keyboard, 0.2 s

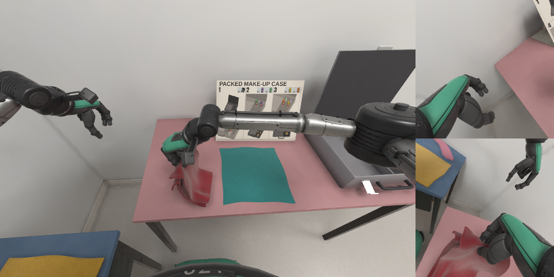R -99 434 304, 1 100 1, -96 1 27, 8, tips 12 25 124, 20 47 125, 2 47 125, -13 48 122, -28 49 109. L -344 350 384, 0 100 0, 5 0 -100, 45, tips 15 -17 124, 23 -77 125, 6 -76 125, -10 -41 65, -22 -39 59. Base. Head -3 44. Camera 612, 0 72 70, 100 0 0

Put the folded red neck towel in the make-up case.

R> d34 r31 w3 e5 x8
